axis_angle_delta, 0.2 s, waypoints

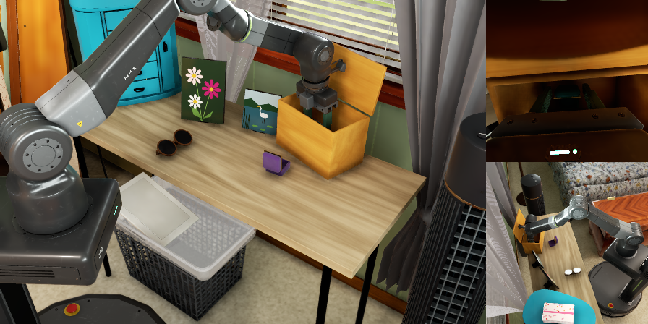R 652 393 72, 12 10 -99, 62 -78 0, 61. Camera 497 -794 813, -3 80 -59, 100 4 0

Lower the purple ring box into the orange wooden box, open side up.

position: 0.1 -0.1 1.4
